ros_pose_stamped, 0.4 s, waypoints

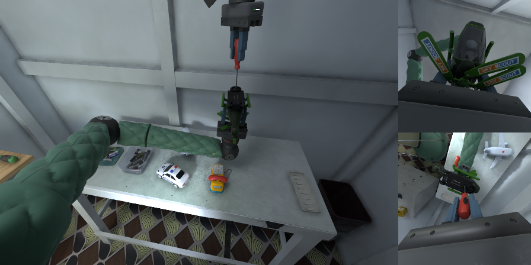R 670 -12 563, -2 -6 -100, 79 61 -5, 22. L 650 -28 396, 0 1 100, -1 100 -1, 57. Base. Head 9 39. Camera 148 15 690, 76 13 -64, 16 -99 0
right_pose: {position: {x: 0.6702, y: -0.0124, z: 0.5633}, orientation: {x: 0.440, y: 0.897, z: -0.032, w: 0.006}}
right_gripper: {position: 0.0216}
left_pose: {position: {x: 0.6501, y: -0.0283, z: 0.3964}, orientation: {x: -0.003, y: 0.002, z: 0.004, w: 1.000}}
left_gripper: {position: 0.0568}
base: {forward: 0.0000, left: 0.0000, turn_left: 0.000}
head: {pan: 0.164, tilt: 0.681}

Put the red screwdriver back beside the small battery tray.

right_pose: {position: {x: 0.6697, y: -0.0193, z: 0.5633}, orientation: {x: -0.010, y: 0.999, z: -0.031, w: -0.013}}
right_gripper: {position: 0.0000}
left_pose: {position: {x: 0.6509, y: -0.0293, z: 0.3957}, orientation: {x: -0.003, y: 0.000, z: 0.005, w: 1.000}}
left_gripper: {position: 0.0472}
base: {forward: -0.0001, left: 0.0000, turn_left: -0.001}
head: {pan: 0.171, tilt: 0.671}
